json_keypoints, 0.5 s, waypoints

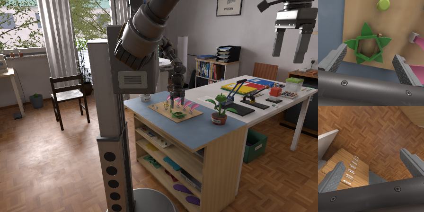R 531 -344 590, 0 0 -100, 0 100 0, 110. L 250 487 97, 0 0 -100, 78 63 0, 92. Base. Camera 196 -957 681, -6 92 -38, 100 5 -2
{"right": {"points": [530.9, -344.4, 710.5, 530.8, -409.4, 590.5, 530.9, -279.4, 590.5]}, "left": {"points": [249.9, 487.2, 217.2, 294.1, 522.3, 97.3, 206.6, 451.9, 97.1]}, "base": [0.0, 0.0, 0.000]}

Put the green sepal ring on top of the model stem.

{"right": {"points": [531.4, -344.3, 710.3, 531.2, -409.3, 590.3, 531.3, -279.3, 590.3]}, "left": {"points": [260.8, 473.7, 157.7, 305.1, 508.4, 37.7, 217.1, 438.6, 37.6]}}
